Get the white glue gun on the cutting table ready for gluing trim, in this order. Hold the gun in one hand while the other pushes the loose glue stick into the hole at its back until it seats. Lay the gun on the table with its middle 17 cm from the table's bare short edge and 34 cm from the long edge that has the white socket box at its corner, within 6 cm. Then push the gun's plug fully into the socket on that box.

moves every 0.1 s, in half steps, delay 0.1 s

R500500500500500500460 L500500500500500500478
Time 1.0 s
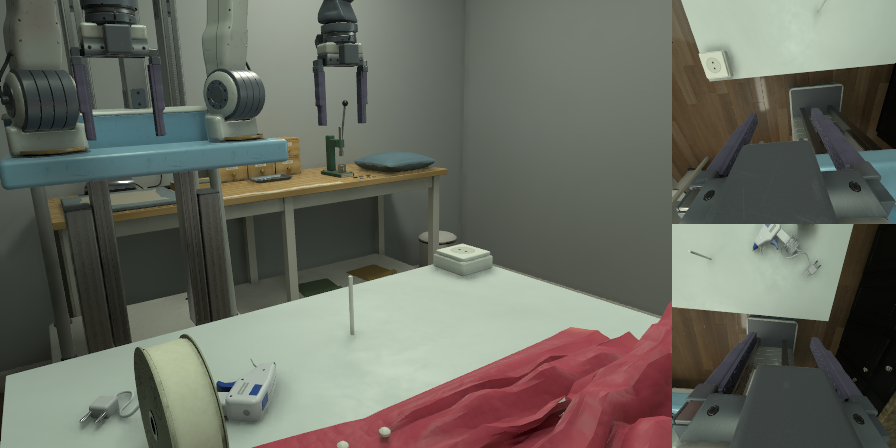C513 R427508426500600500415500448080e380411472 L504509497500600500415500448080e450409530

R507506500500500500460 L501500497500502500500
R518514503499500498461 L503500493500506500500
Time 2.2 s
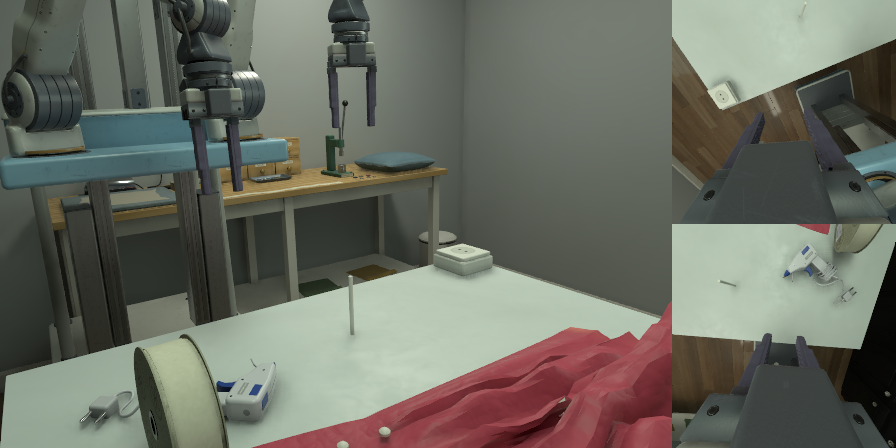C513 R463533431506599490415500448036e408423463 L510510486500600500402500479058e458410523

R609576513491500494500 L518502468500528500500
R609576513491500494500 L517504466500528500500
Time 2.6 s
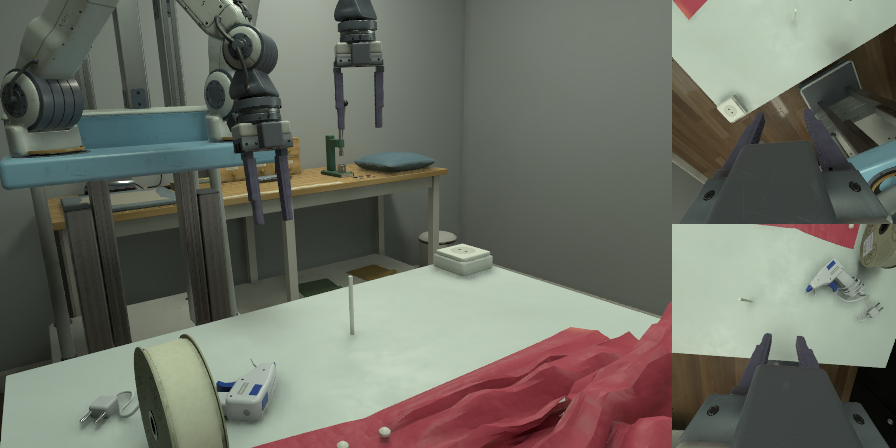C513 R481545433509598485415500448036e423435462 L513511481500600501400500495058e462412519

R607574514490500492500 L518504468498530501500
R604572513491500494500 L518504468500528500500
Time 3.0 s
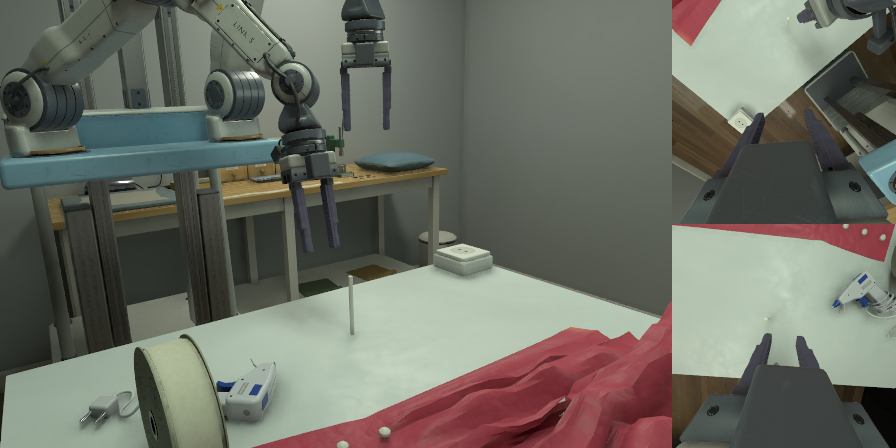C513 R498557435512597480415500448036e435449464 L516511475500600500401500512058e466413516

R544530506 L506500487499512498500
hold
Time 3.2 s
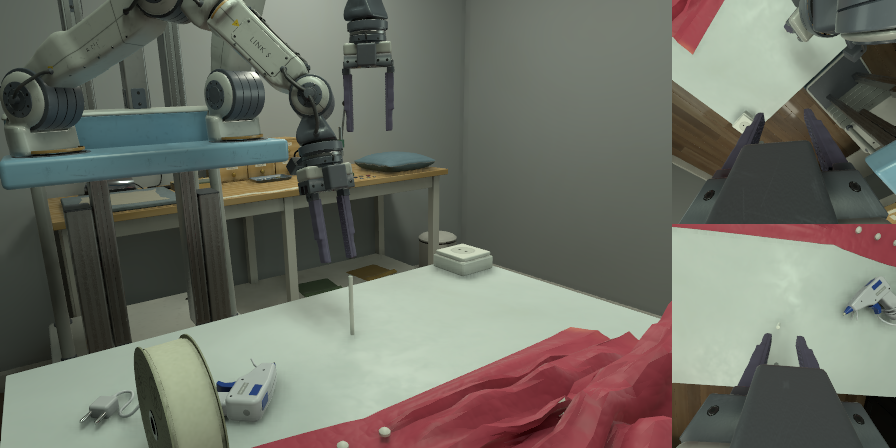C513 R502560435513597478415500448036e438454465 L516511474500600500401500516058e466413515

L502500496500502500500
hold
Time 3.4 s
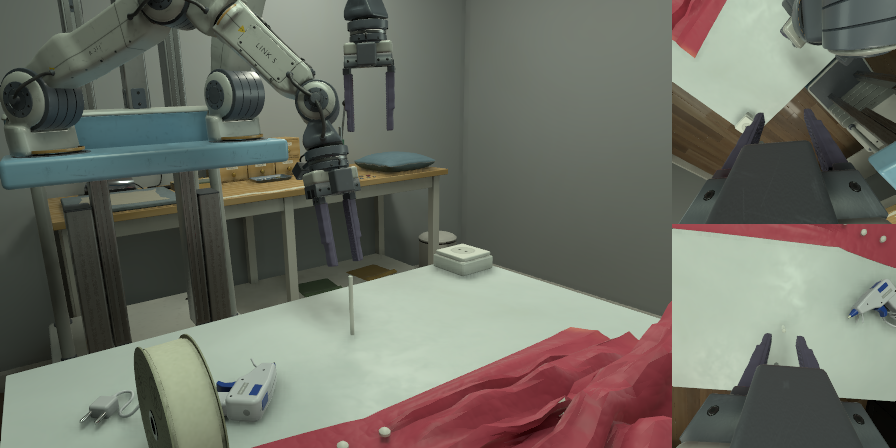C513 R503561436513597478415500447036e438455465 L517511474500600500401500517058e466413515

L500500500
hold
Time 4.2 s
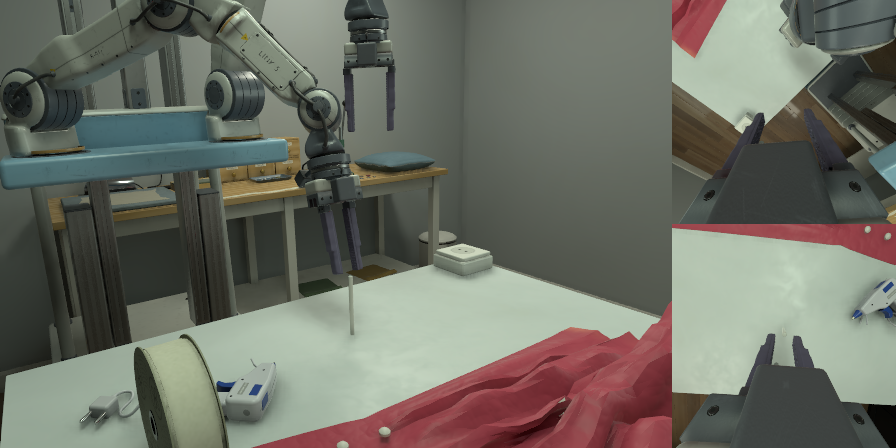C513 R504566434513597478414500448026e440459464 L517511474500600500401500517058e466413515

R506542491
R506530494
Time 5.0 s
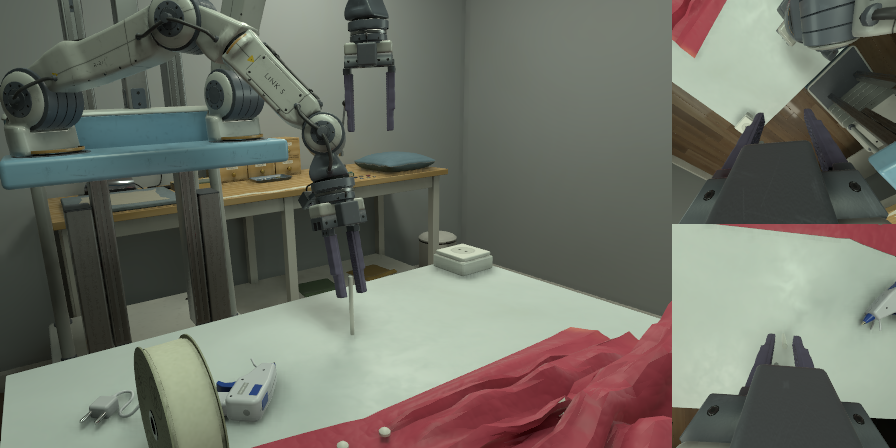C513 R505573433513597478414500448017e442465462 L517511474500600500401500517058e466413515

hold
hold
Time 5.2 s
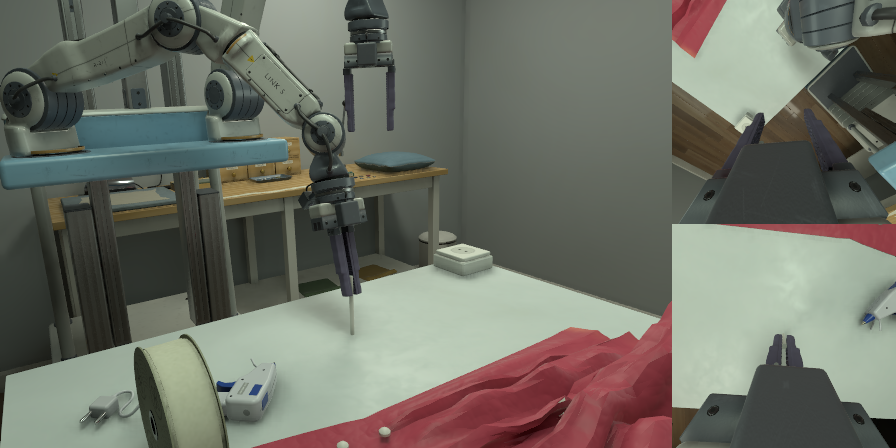C513 R505573433513597478414500448005e442465462 L517511474500600500401500517058e466413515

R500496500
R500488500
R498476501
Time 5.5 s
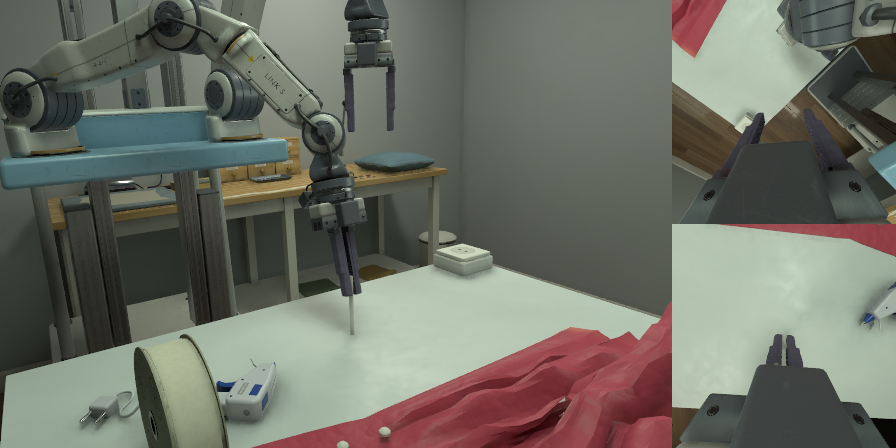C513 R505573433513597478415500448005e442464463 L517511474500600500401500517058e467413515

R497456499500498500500
R496444500501496497500 L499502498
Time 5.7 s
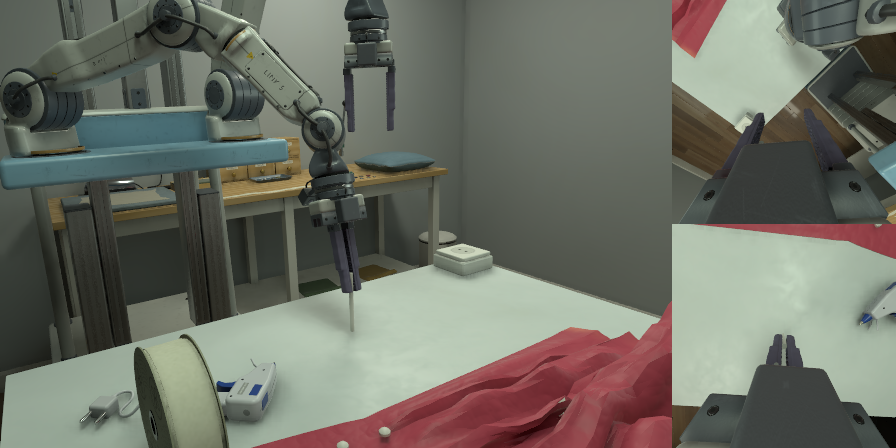C513 R505570433513597478415500448005e441462463 L517511474500600500401500517058e467413515

R487444498498490492500 L493508488
R480452498496484486500 L486518473
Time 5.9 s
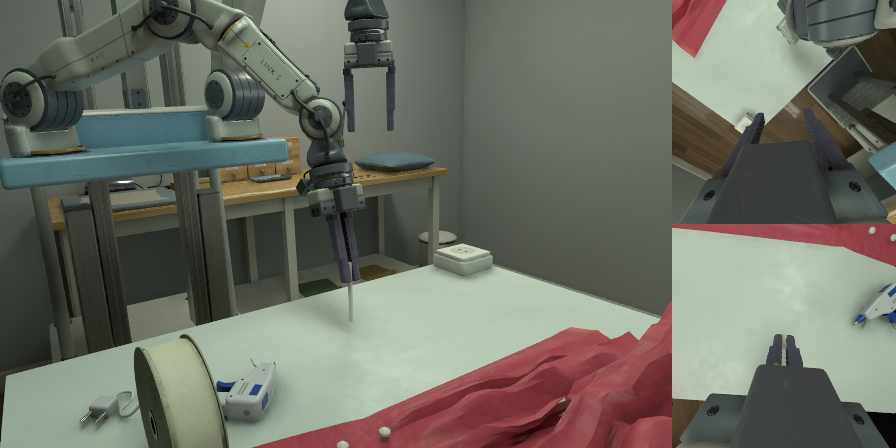C513 R504565433515596478416501446005e439458463 L516512473500600500401500517058e467414515

R468468498495476480500 L472536451
R461478498496470474500 L461550430
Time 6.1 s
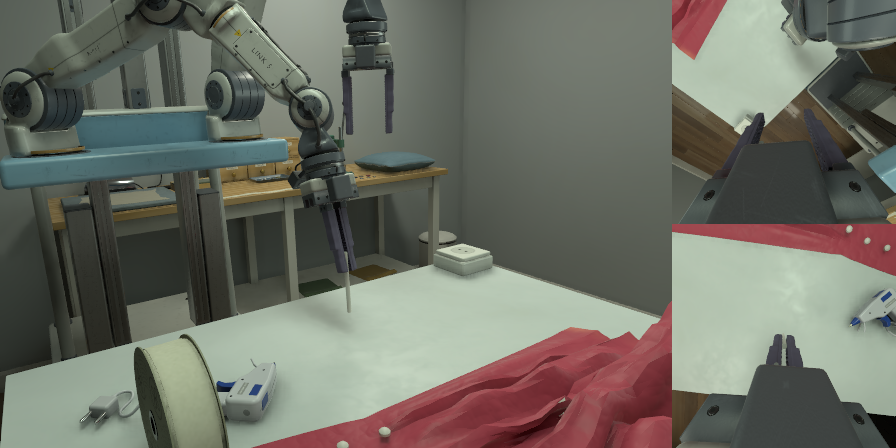C513 R503562432520595477418503443005e438455463 L515513471500600500401500517058e467414514

R457486498497468472500 L452562414
R456488501499468468500 L449568407
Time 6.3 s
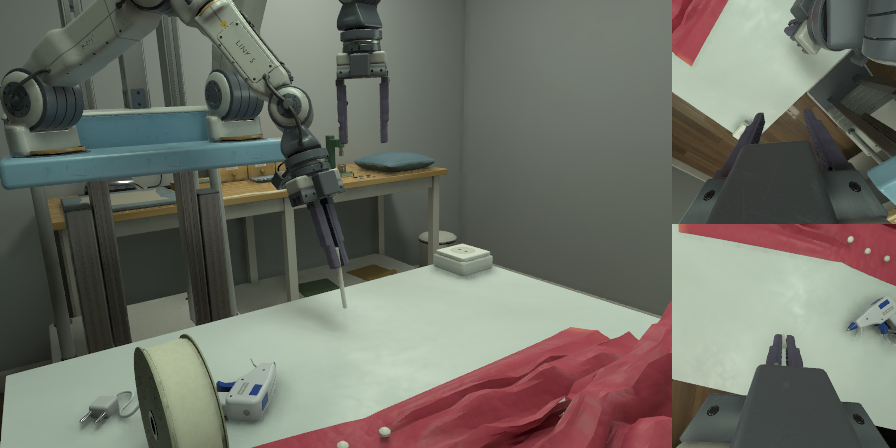C513 R499560432531593479425510434005e433447462 L511519464500600501401500517058e468416508

R455490504502470466500 L447570403
R455488507507472463500 L446572402
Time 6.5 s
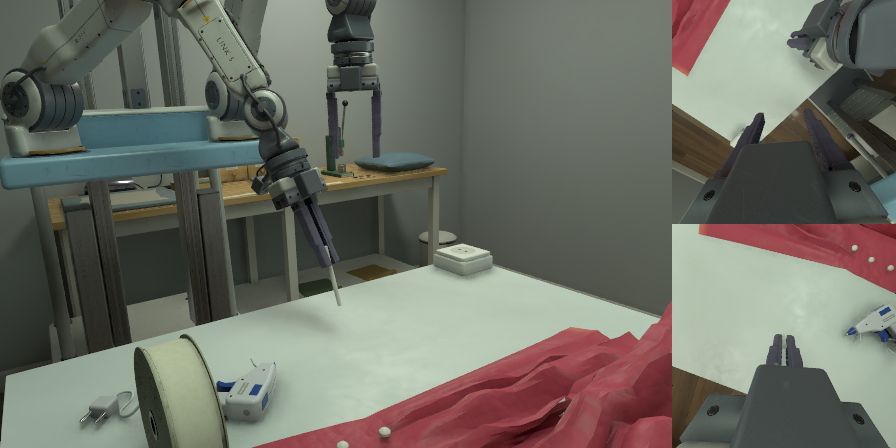C513 R495560432541589482432516428005e429443460 L507524456500600501401500516058e470418502

R455488507509476461500 L445570400
R455488507513478459500 L445572403
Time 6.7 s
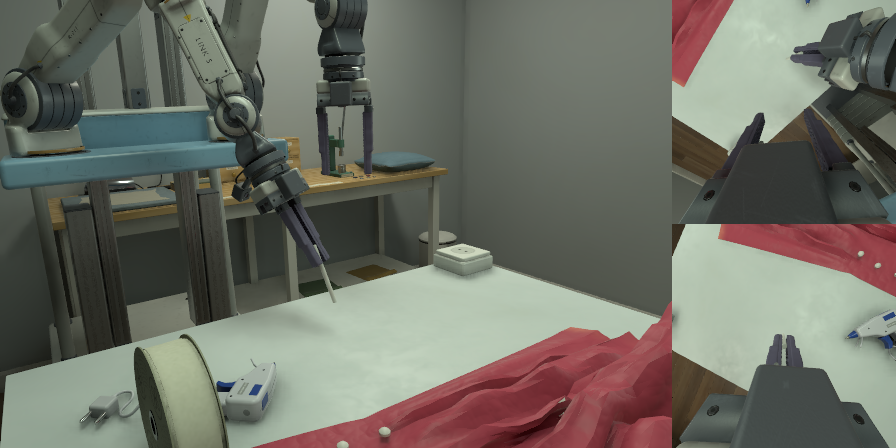C513 R492559432552585487440525424005e426441456 L503530448500600501401500517058e470422495

R456488508514482458500 L446570402
R457486506516486457500 L446572402
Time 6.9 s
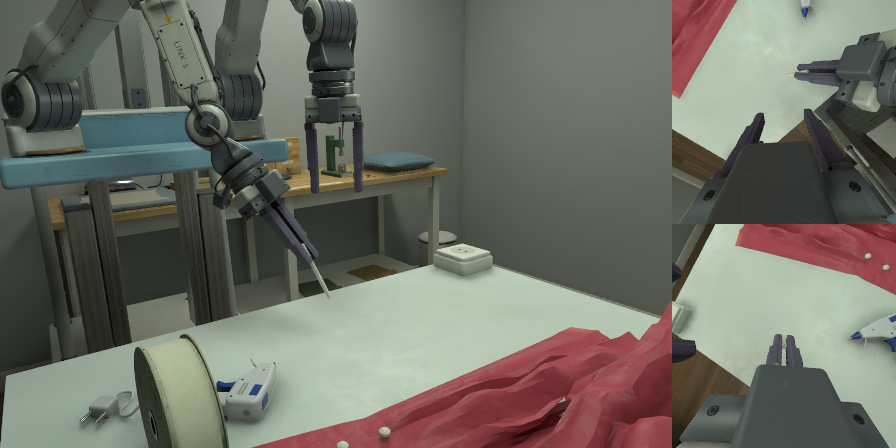C513 R488558433561579493448534422005e423440452 L498536440500600501401500516058e470426489

R459484506519490458500 L445572400
R460484504520492457500 L446572402
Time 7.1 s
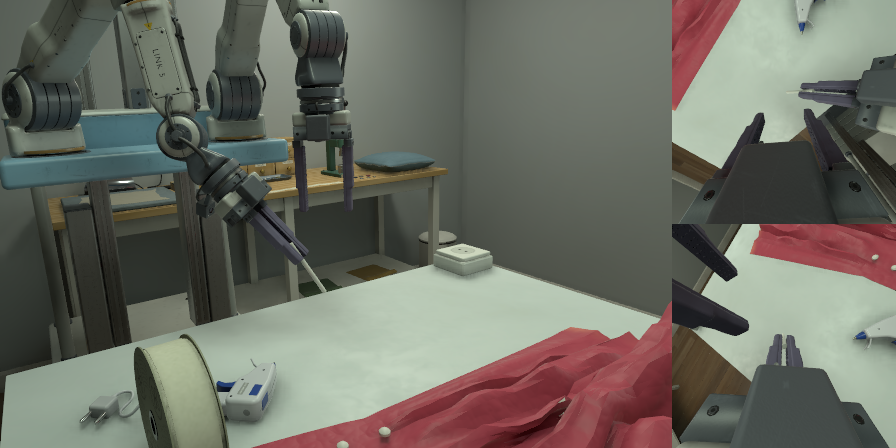C513 R484557433570571499455543422005e421441447 L494542432500600501401500517058e470431482

R463484504523494458500 L445572403
R462482503523498458500 L445572403
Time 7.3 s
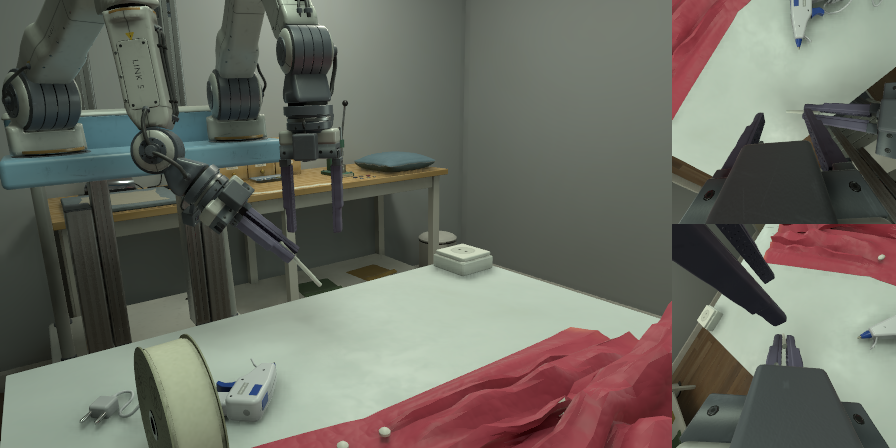C513 R482556433576565503460550423005e420442444 L491546426500600501401500517058e469433478

R464482503523500458500 L446572404
R463482501523502458500 L448572405
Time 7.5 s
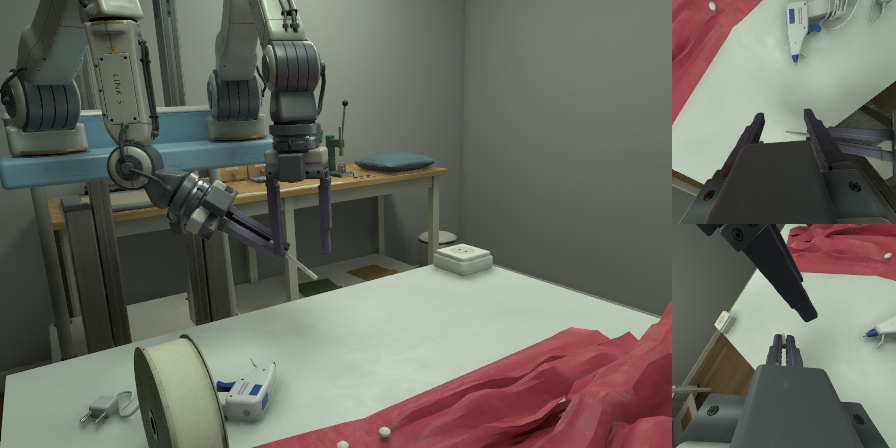C513 R478554434585552508469562428005e417448435 L485554416500600501401500516058e467443469

R465484500523504458500 L453574412
R465484500523506458500 L456574417
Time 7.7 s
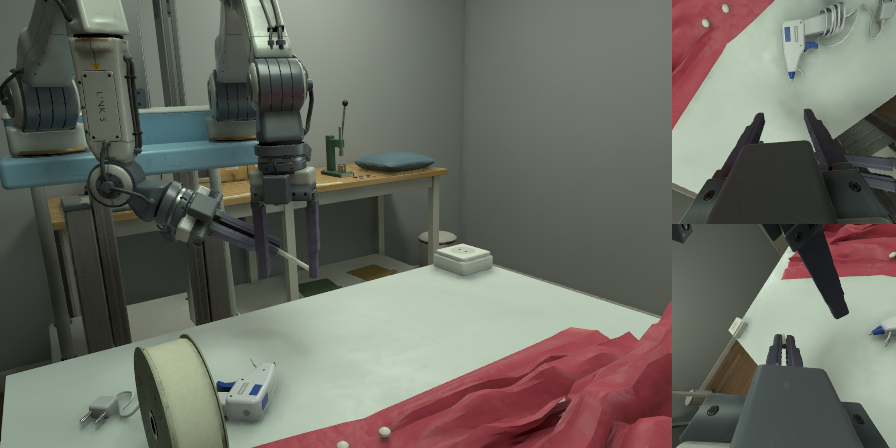C513 R475553434590541510476570432005e416453430 L481560408500600501401500517058e465450463

R467484499521506459500 L459574426
R470484497521506461500 L463570436
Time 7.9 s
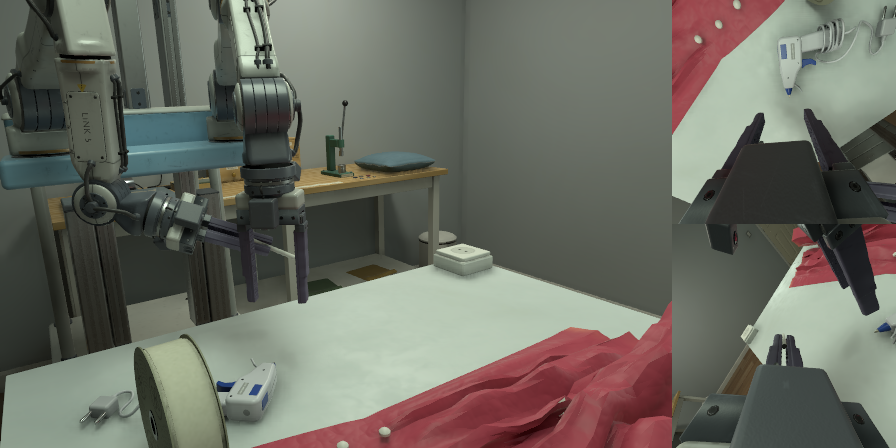C513 R473552434594533511481575436005e415456427 L478564403500600501401500517058e464454461

R476486499516504469500 L472558451
R483490499512504478500 L481540465
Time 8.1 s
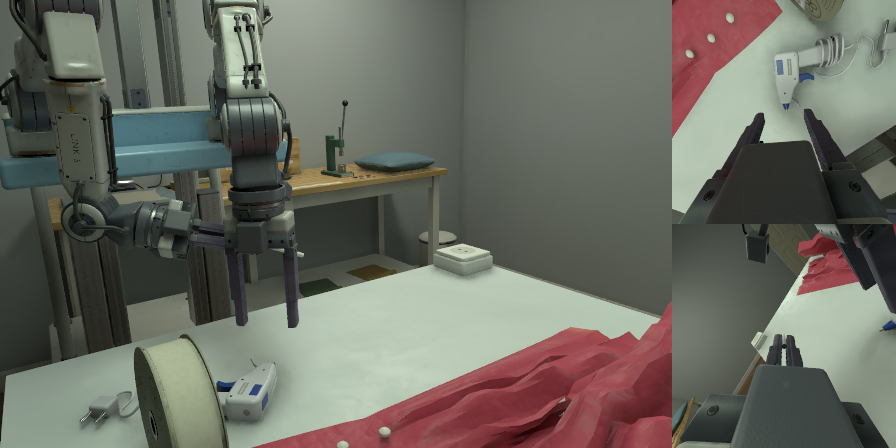C513 R470550434597520511490581442005e413465421 L475571397500600501401500517058e462465456

R488494500 L490522480
hold
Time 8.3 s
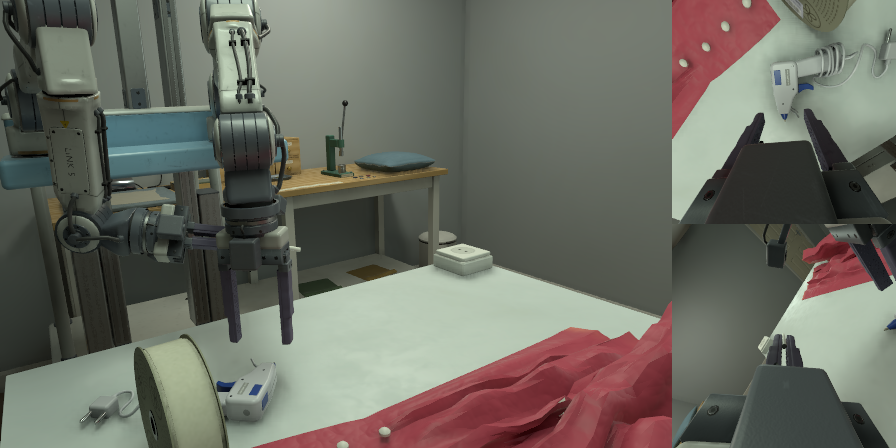C513 R469550434598515510493583444005e412467419 L474573395500600500401500517058e462469454

R497498499501500497500
R501500502
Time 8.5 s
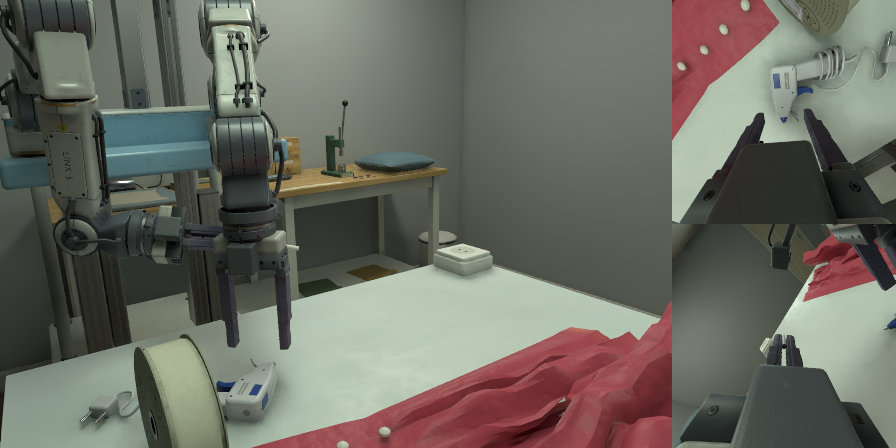C513 R469550434598515510494583444005e412468419 L474574395500600500401500517058e462469454

L500500500
hold
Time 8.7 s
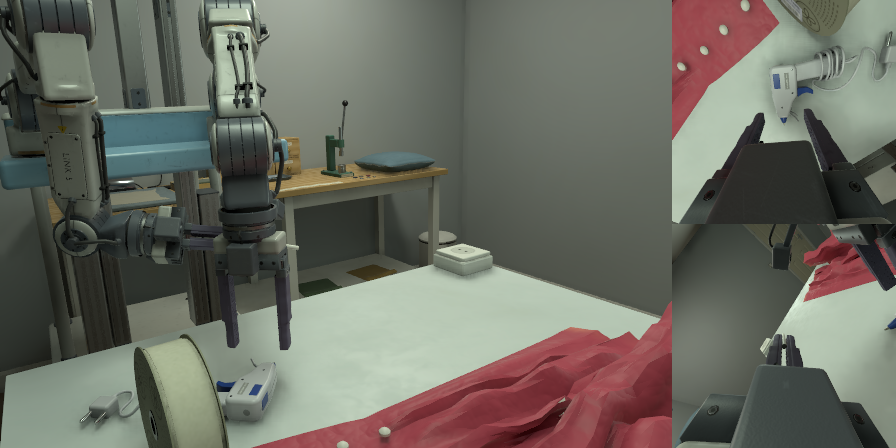C513 R469550434598514510494583444005e412468419 L474574395500600500401500517058e462469454

L500508500
L500522500
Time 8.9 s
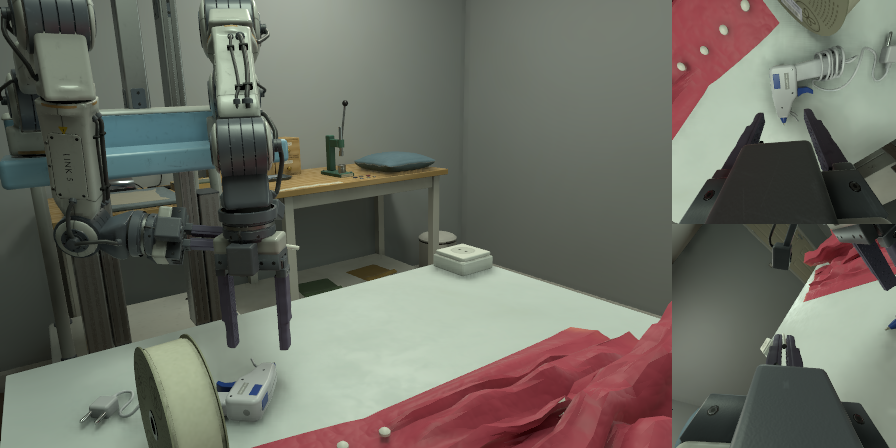C513 R469550434598514510494583444005e412468419 L474574395500600500401500517058e462469454

L500540500
L500556500
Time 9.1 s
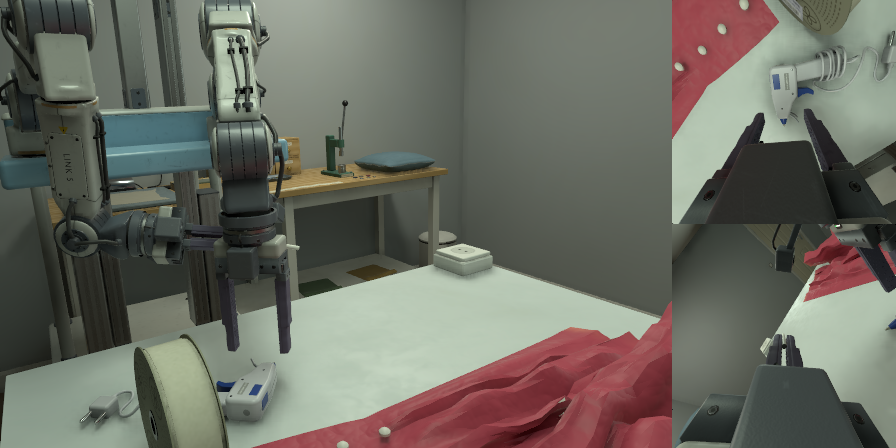C513 R469550434598514510494583444005e412468419 L474577395500600500401500517058e462471454

L499560503
L501558502
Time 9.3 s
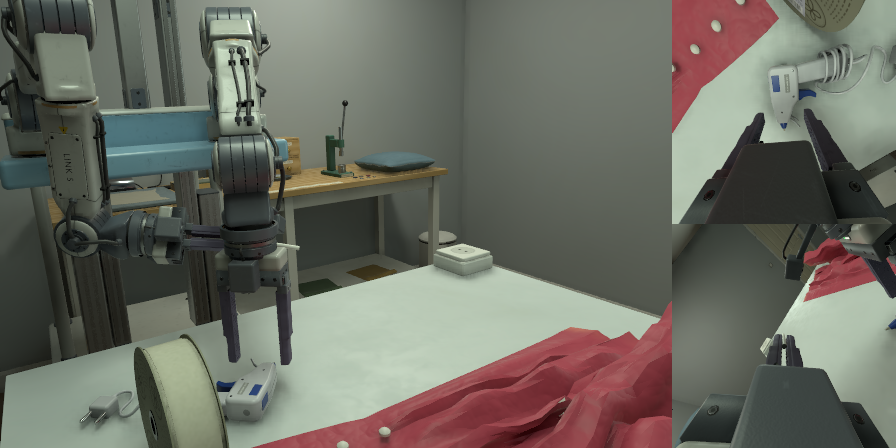C513 R469550434598514510494583444005e412468419 L474580395500600500401500517058e462473453

L500546500
L500536500
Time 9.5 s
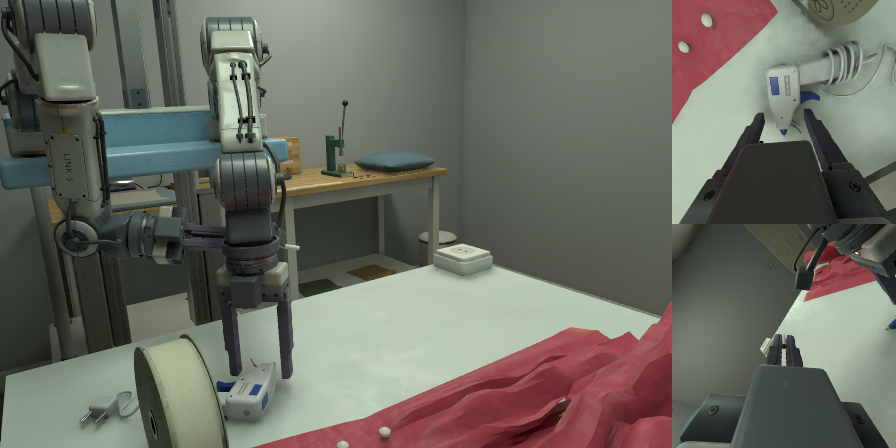C513 R469550434598514510494583444005e412468419 L474585395500600500401500517058e462477452

L500524500
hold
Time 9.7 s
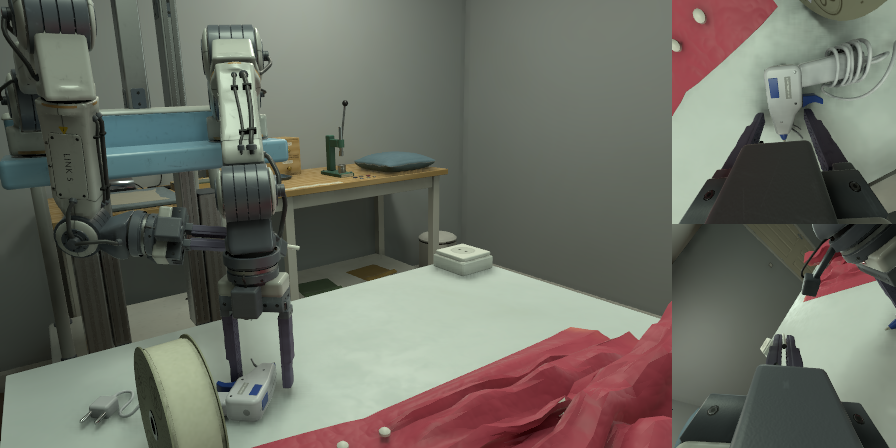C513 R469550434598514510494583444005e412468419 L474589395500600500401500517058e462480452

hold
hold
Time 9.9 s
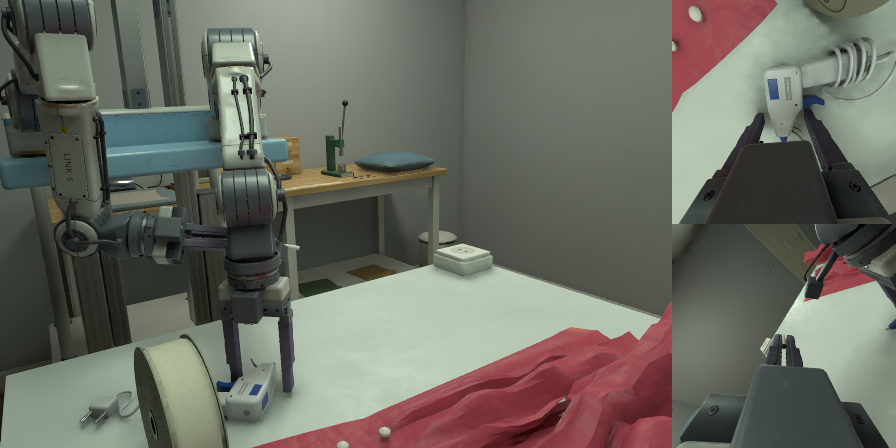C513 R469550434598514510494583444005e412468419 L474589395500600500401500517058e462481452

L500500500500500500460
L500500500500500500460
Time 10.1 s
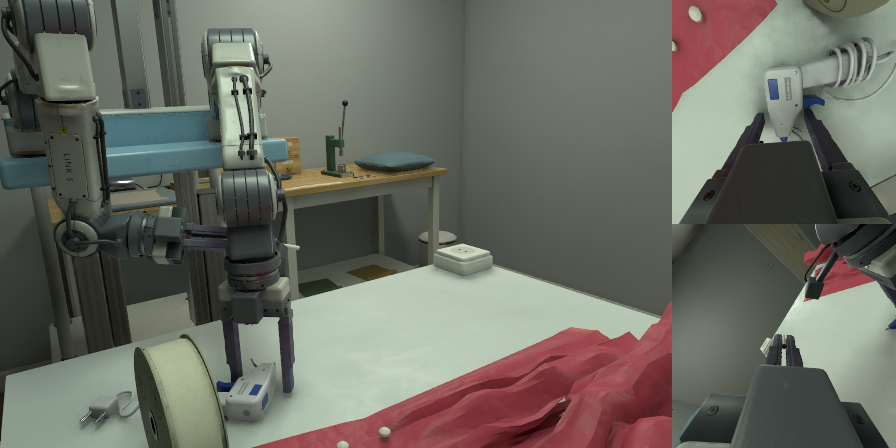C513 R469550434598514510494583444005e412468419 L474589395500600500401500517043e462481452

L500500500500500500460
L500500500500500500490
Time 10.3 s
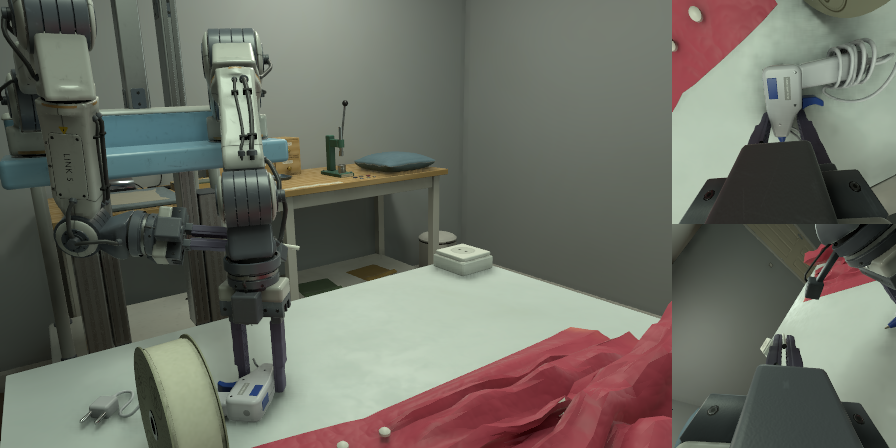C513 R469550434598514510494583444005e412468419 L474589395500600500401500517036e462481452

L500498500500500500490
L502488503500500500490
L506476506
L512456509498502501500
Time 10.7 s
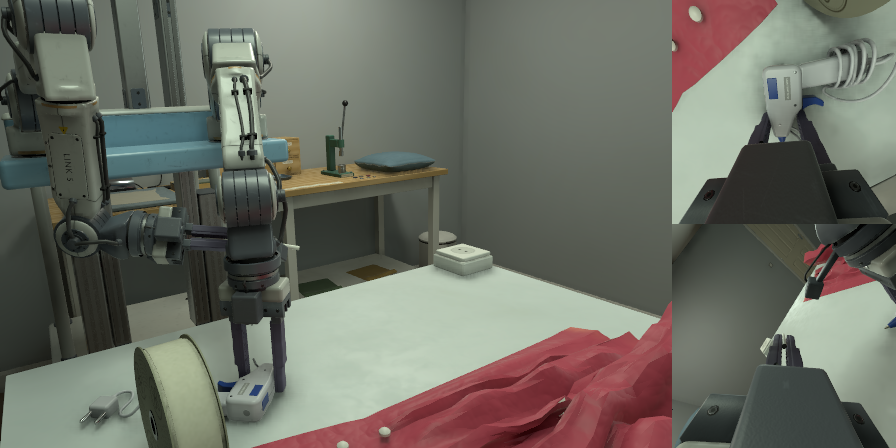C513 R469550434598514510494583444005e412468419 L474589395500600500401500517036e462481452

L520444513498506501500
L531444523498514504500
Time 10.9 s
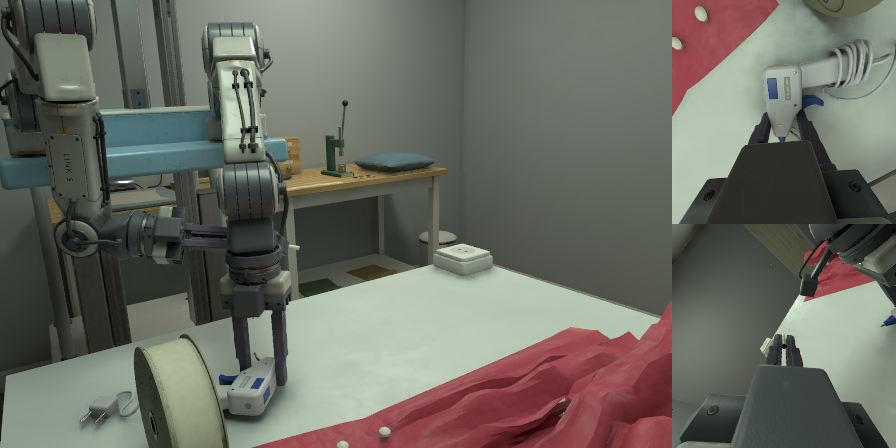C513 R469550434598514510494583444005e412468419 L475585396500600500401500517036e463475453

L541454531496522505500
L552470538494532506500
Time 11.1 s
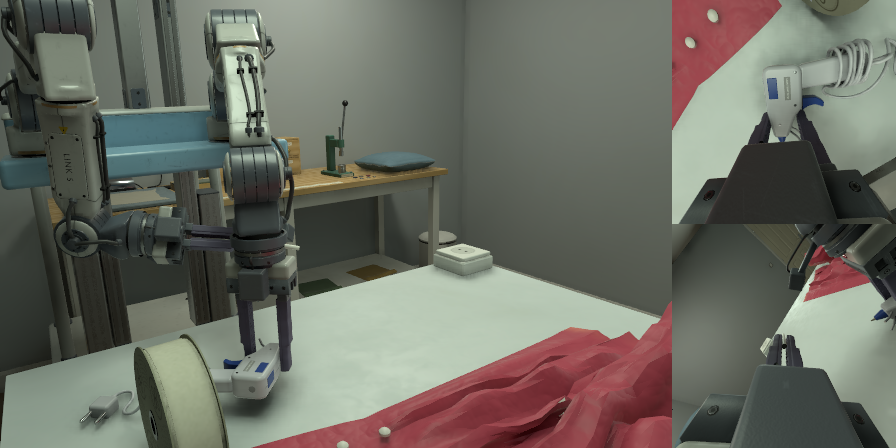C513 R469550434598514510494583444005e412468419 L477580398499600499402499521036e465470455

L558482544493540507500
L562490547491546508500
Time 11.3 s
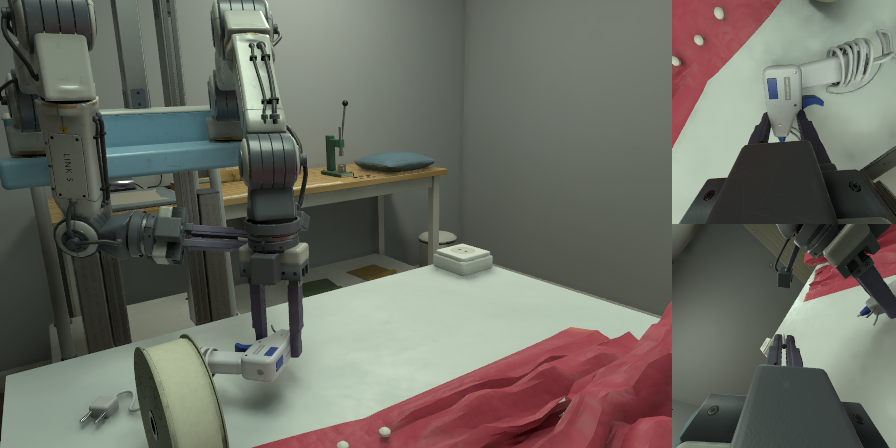C513 R469550434598514510494583444005e412468419 L482578401497600497405498530036e469466457

L563492548491546508500
L564494550489548509500
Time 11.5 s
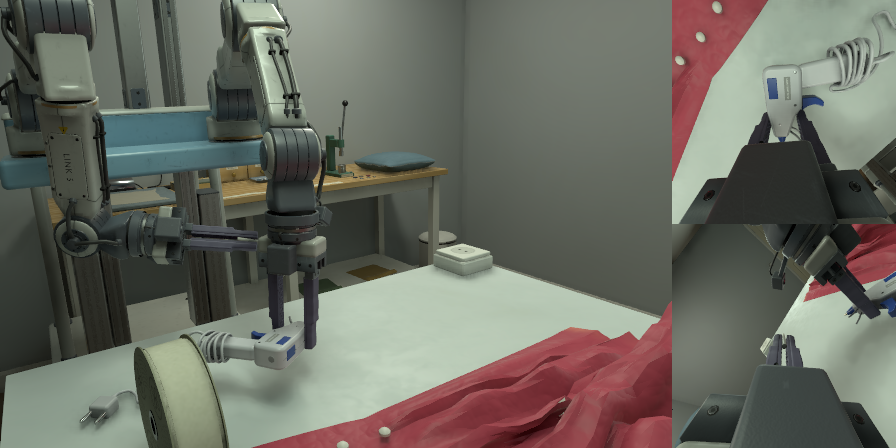C513 R469550434598514510494583444005e412468419 L485578404495600496408497539036e471465458

L564494550489548509500
L564494550492548510500
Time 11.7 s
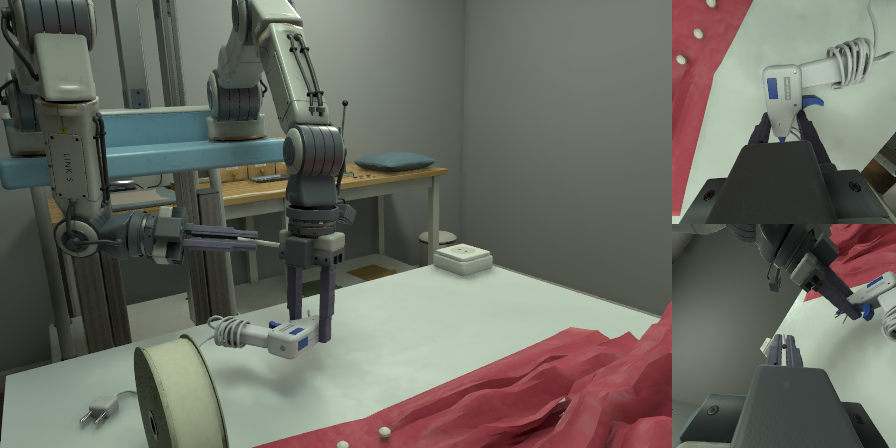C513 R469550434598514510494583444005e412468419 L492577409491599494416496554036e478462462

L563494548492548510500
L563492548491548508500
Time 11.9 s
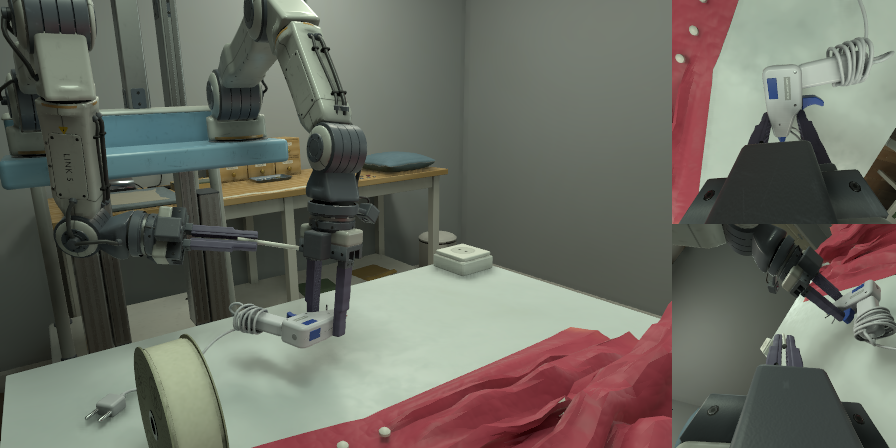C513 R469550434598514510494583444005e412468419 L497577413488599492424495564036e482462464

L563494548489548509500
L562492551489546509500
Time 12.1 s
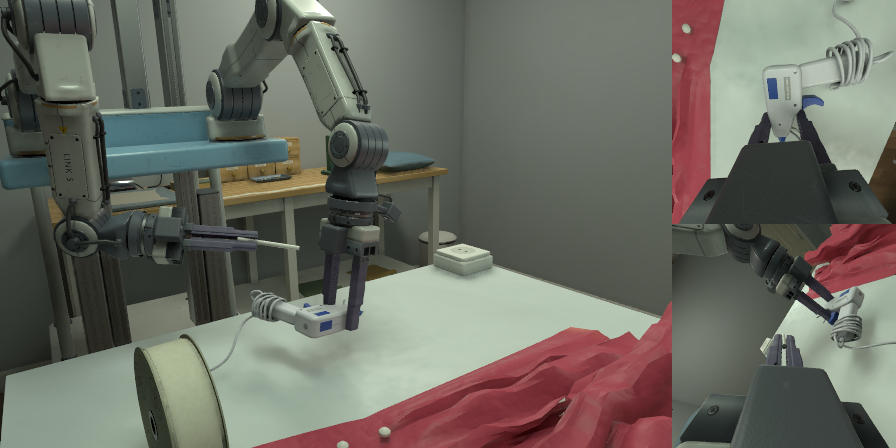C513 R469550434598514510494583444005e412468419 L502576416484598492433496574036e486462467

R501500497 L561494549491546508500
R507506489 L561494549491546508500
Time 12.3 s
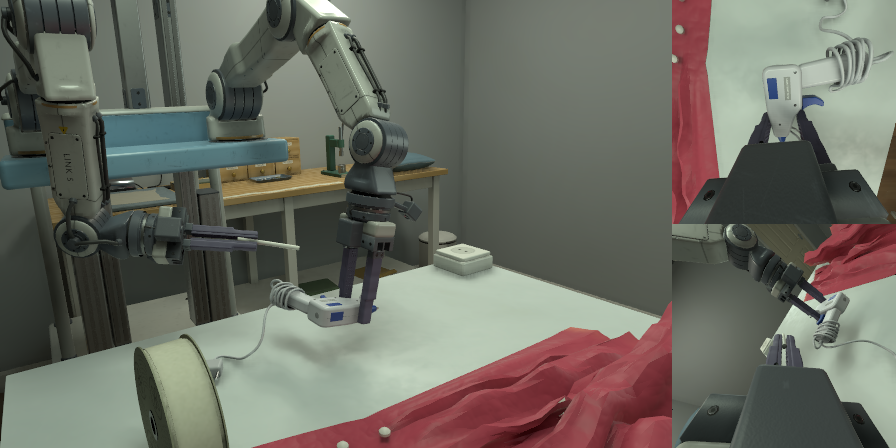C513 R469550434598514510494583444005e412468419 L506576419482598491441496580036e489462468

R515512474 L556494545491544508500
R530524453 L546496537493534507500
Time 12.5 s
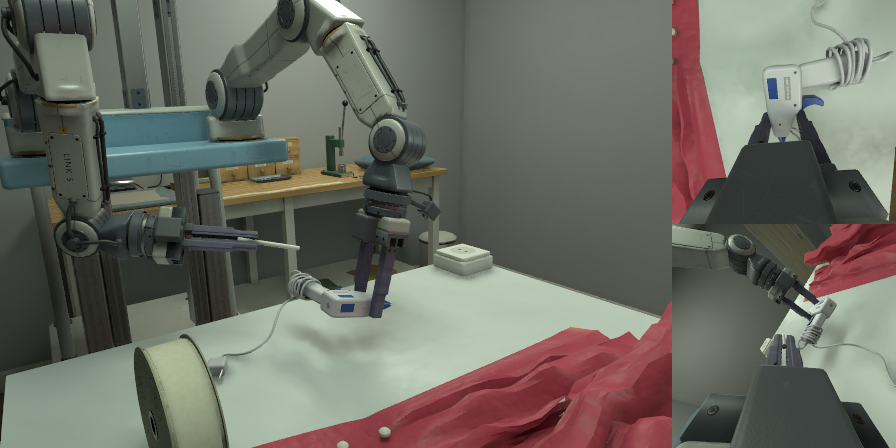C513 R469550433598514510494583444005e412469419 L512575424477597491455497589036e495463472

R540534435 L533496527496524505500
R548540421 L517498516498514504500
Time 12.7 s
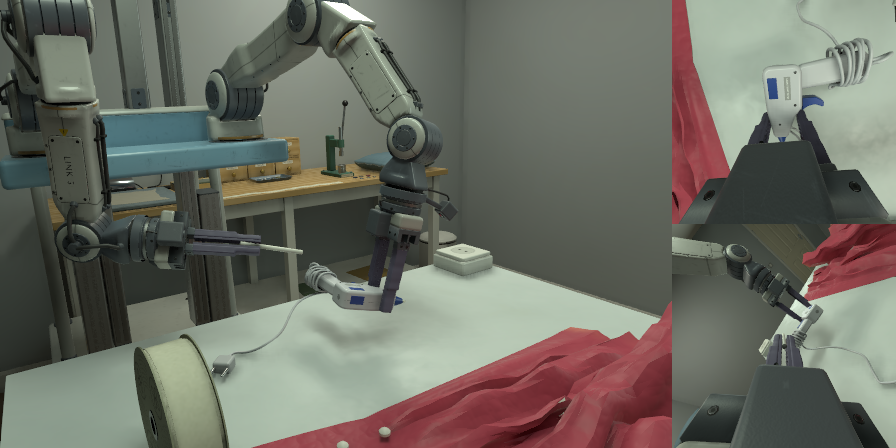C513 R472552429598514511494583444005e412471418 L516575427475596492463499593036e497464474

R548542418
R540534431
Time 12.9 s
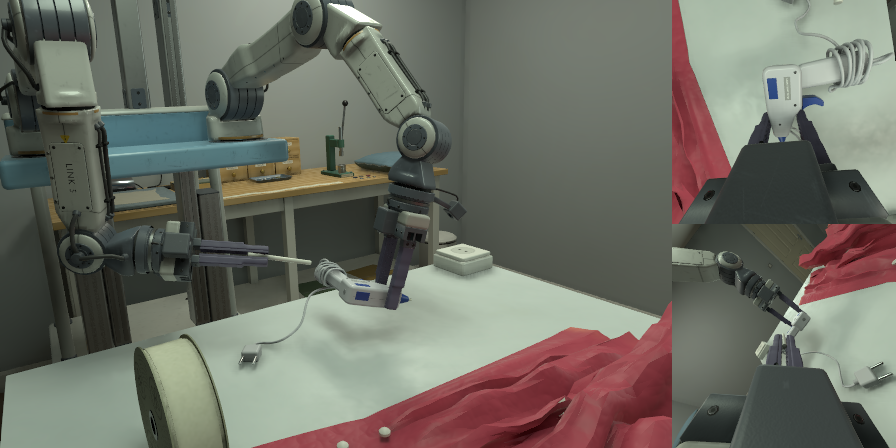C513 R476556423598514511495583444005e412474417 L517575429473596492467499594036e498464474

R528526450
R515514472
